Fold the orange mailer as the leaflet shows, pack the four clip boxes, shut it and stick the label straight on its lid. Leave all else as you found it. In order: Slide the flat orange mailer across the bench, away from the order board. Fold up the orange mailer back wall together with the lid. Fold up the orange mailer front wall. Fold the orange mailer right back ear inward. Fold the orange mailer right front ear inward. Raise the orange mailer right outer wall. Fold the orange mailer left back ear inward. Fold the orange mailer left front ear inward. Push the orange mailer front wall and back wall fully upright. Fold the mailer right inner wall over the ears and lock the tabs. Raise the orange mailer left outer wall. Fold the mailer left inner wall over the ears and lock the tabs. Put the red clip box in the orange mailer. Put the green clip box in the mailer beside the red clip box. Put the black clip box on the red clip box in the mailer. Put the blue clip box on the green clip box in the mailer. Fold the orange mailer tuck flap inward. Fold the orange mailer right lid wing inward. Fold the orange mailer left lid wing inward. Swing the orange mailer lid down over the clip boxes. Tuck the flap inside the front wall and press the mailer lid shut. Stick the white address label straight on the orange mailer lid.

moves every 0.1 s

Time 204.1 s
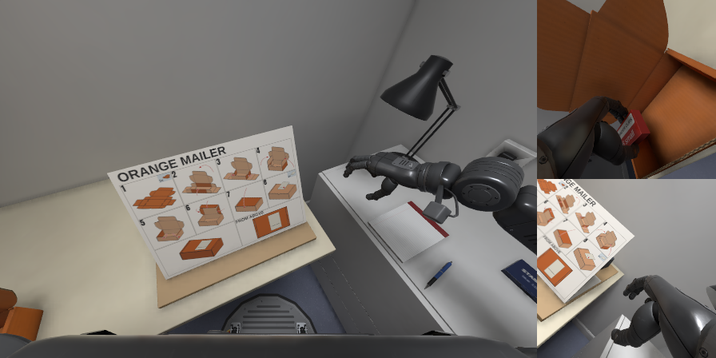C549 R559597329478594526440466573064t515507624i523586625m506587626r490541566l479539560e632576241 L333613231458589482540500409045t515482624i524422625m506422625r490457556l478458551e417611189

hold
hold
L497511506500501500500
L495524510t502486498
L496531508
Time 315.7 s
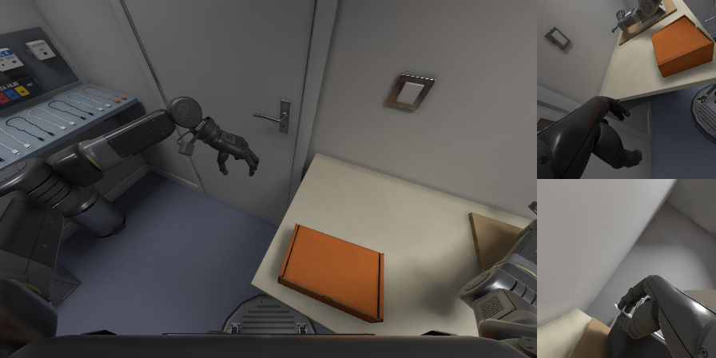C549 R729617288583550475548413485008t515530624i524553626m506554625r490540566l479539559e610605263 L476608351500600500400500496064t515493624i524414626m507413625r490460566l479461560e395568302

Rt501510498i499498498r500500497l500500497
Rt500509498i499495498m499495498r500500497
Rt500509498m499494498r500500497l501500497
Rt500509497m499493497r500500497
Rr500500497l501501498
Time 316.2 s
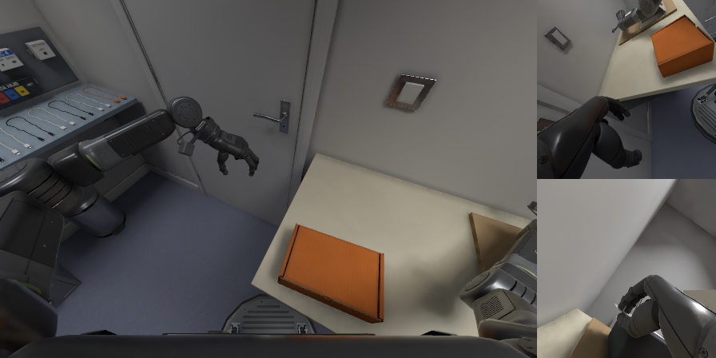C549 R729618288583549474547413485004t516534624i523552625m506554625r490540561l479539555e610605263 L476608351500600500400500496064t515493624i524414626m507413625r490460566l479461560e395568302

R500497499r500500497l500501498
R500491498t498509498m500493497l500500498
R500484498t497509497i499495498m500493496r500501498l500501498
R500476497t497512496r500501498
R500472497501500501500t500512496i499496498l500501499
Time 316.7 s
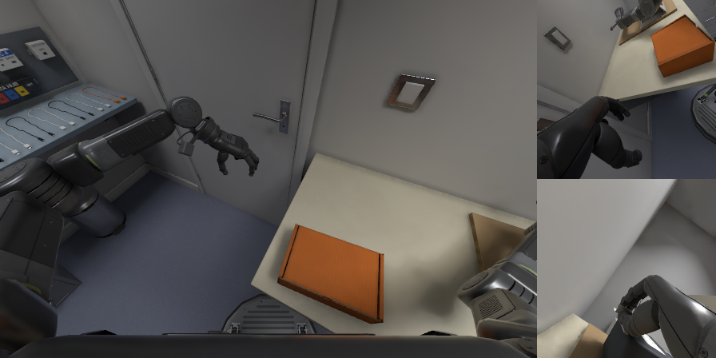C549 R729613288583550474547413485000t516538622i523550624m506549623r490540558l479541552e609606263 L476608351500600500400500496064t515493624i524414626m507413625r490460566l479461560e394568301

R499470498i499494498m499497499r500501499l500501499
R498467500500499500500t500506499i500497499m500499500e495500509
R491465507499496500500t500505499i499496499m500498500r499501499
R482463513499493500500t500506498m500497499r499501499
R472464520499489500500t500507498i499495499m500496499
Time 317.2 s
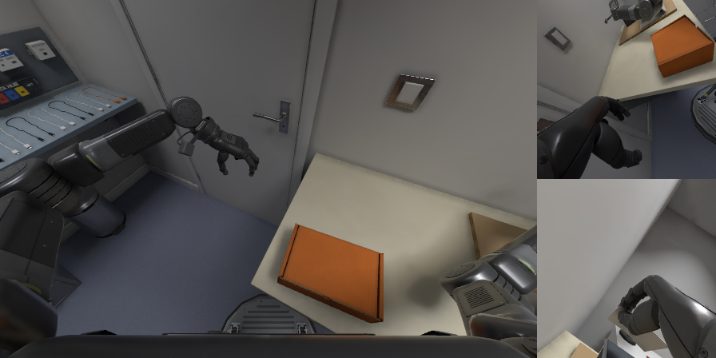C549 R726596291583551479549414488000t516538623i523550624m506549624r490542557l478542551e604608268 L476608351500600500400500496064t515493624i524414626m507413625r490460566l479461560e394568302

R466466523498486500500
R463468525497485500500
R464468525497485499500t501510497i499495498m499496498r500501499e484511501
R464468526498485499500t501509497e492510492
R464470525498485500500t501510497i499495498e499509486
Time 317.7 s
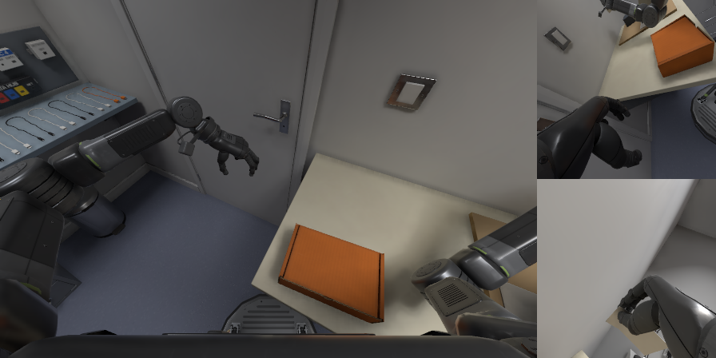C549 R707578306587550501550414506000t517537624i523549625m506549624r490542556l478542551e594614271 L476608351500600500400500496064t515493624i524414626m507413625r490460566l479461560e395568302

R463472525498484500500r500501500e503507483
R460473525498482500500t501512496i498494497m500495498
R458476523498481501500t501510497i498494498m500496498
R457480521498481502500t501512496m500495498
R457484519499481503500t502514495i498493497m499494497
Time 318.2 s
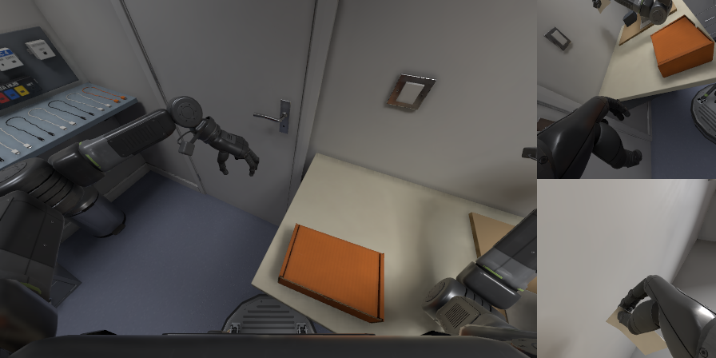C549 R685567320581552526546415525000t517537624i523549625m507548624r490543556l478542551e596617262 L476608351500600500400500496064t515493624i524414626m507413625r490460566l479461560e395568302

R458487517499481503500t502515495i498492496
R458491515499481503500m499494497
R459494513499482503500i498491497
R459496511498482504500
R459498510498481504500e510497481
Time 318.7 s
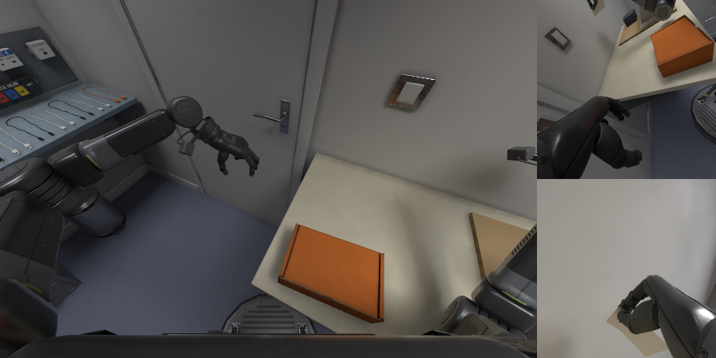C549 R665564328567557547541418540000t517538624i522549625m506548624r490543556l478542551e600617253 L476608351500600500400500496064t515493624i524414626m507413625r490460566l479461560e395568302

R460500508498481505500
R461502507498482505500
R460504506497482505500
R459506506497481504500
R459506506497481504500
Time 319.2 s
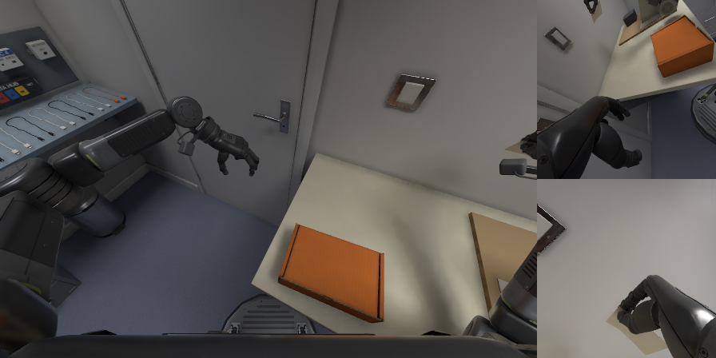C549 R641567334541565564529424558000t517537624i522548625m506548624r490543556l478542551e603616244 L476608351500600500400500496064t515493624i524414626m507413625r490460566l479461560e395568302

R459506506497482504500
R459506506496482504500
R458506505496481503500t502513495i499493497m499495498
R457506505496481503500t502515494m499495497
R457506504496482503500t502516494m499494497
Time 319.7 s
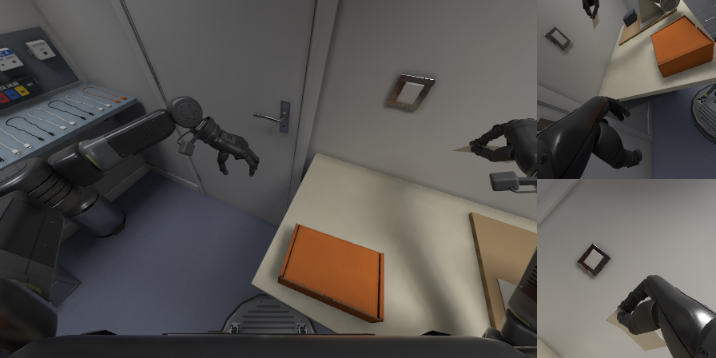C549 R621570337517570569514429569000t517536624i523547624m506548624r490543556l478542551e605615240 L476608351500600500400500496064t515493624i524414626m507413625r490460566l479461560e395568302

R456507504496481502500t502517494
R456508504496481501500
R455508504496481501500
R455508503497481501500
R454508502497481500500t502515495i498496498m501496498
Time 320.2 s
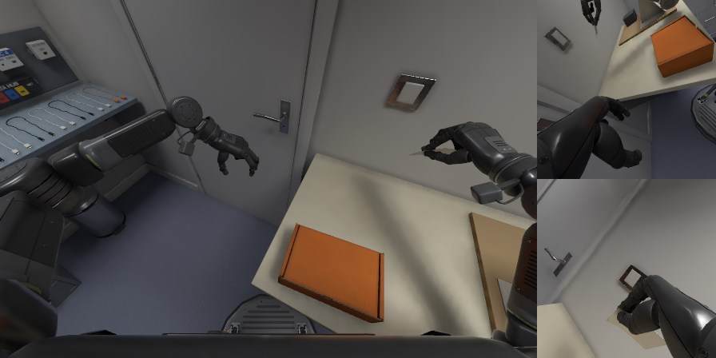C549 R597575339492576565491434575000t517536624i523547624m505547624r490543556l478542551e608613239 L476608351500600500400500496064t515493624i524414626m507413625r490460566l479461560e395568302

R453508501497482500500t502517494i498495497m500495497e502498507
R453508501497482500500t502515495i499496498m500496497e502498510
R453508501497481499500t502517494i499495498m500495497e502497512
R453509501497481499500t502515495i499496498m500496498
R452509501497481499500t502517494i499495497m499495497
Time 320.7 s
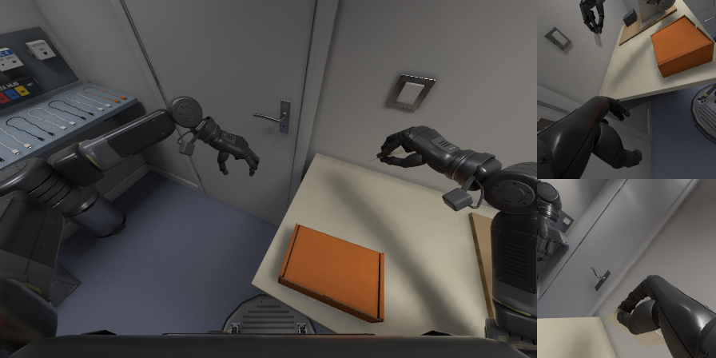C549 R572580340473579555465439571000t517536624i523547624m506548624r490543556l478542551e609611244 L476608351500600500400500496064t515493624i524414626m507413625r490460566l479461560e395568302

R452509502498481499500m499494497
R456507501498482498500
R472504500499489499500t503518494
R490501500
Rt502515495i498496498m499495497
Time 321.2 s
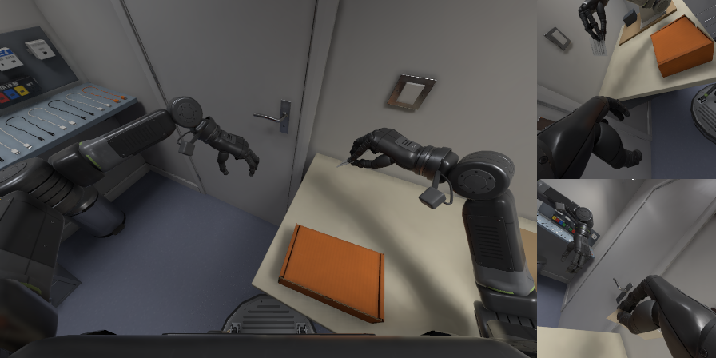C549 R554584340463582545448442563000t517536624i523546624m506548625r490543556l478542551e610610251 L476608351500600500400500496064t515493624i524414626m507413625r490460566l479461560e395568302

R500499498500500500500t502513496i498497499m499496498
B499500499
B493499492
Rt502512496i499495498 B481497480
B467495465
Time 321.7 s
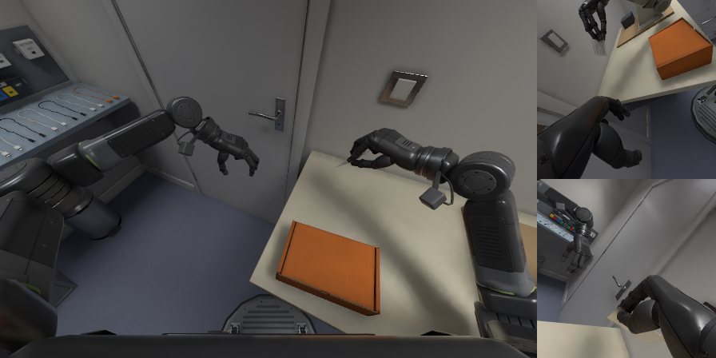C550 R554585339463582544448443564000t517537624i523548625m505548625r490543556l478542551e610609252 L476609350500600500400500496064t515493624i524414626m507413625r490460566l479461560e394568299

B454494452
R502497493 B445493443
B441492439
B440492437
B444494440
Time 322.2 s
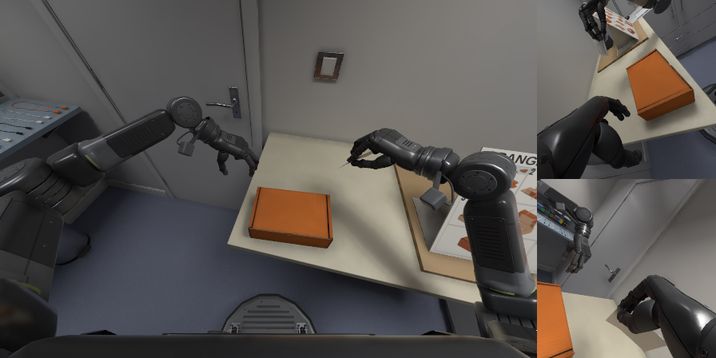C549 R554584340463581545448442563000t517537624i523548625m505548625r490543556l478542551e608610258 L476608351500600501400500496064t515493624i524414626m507413625r490460566l479461560e392568303

B449494446
B459495457
B471496469
R499500503 B485498484
hold
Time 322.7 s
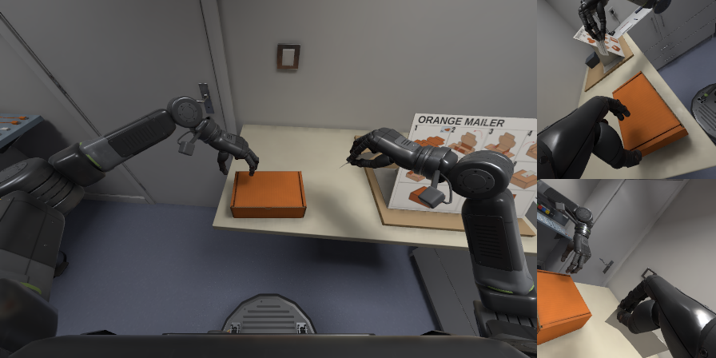C549 R554584341463581545448442563000t517537624i523548625m505548625r490543556l478542551e609610254 L476608352500600501400500496064t515493624i524414626m507413625r490460566l479461560e395568305

hold
hold
hold
hold
hold
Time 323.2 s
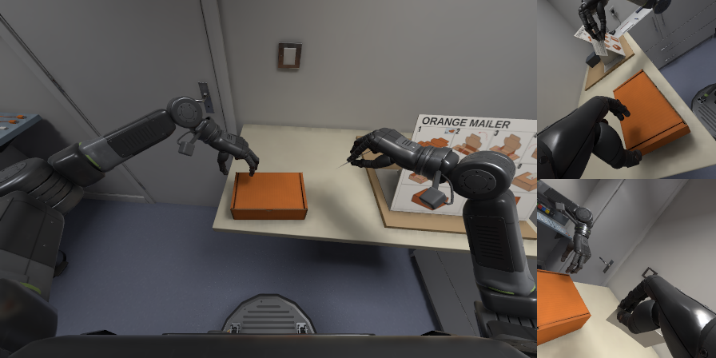C549 R554584340463582545448442563000t517537624i523548625m505548625r490543556l478542551e610610252 L476608351500600500400500496064t515493624i524414626m507413625r490460566l479461560e395568302

hold
hold
R497500500500499500500 L501498501500499500500t500498500
R488505498502493502500 L506489505500493501500t500493500i499505500m500506500
R478511497503486504500 L512480508499488502500t500489500i499511500m500511500
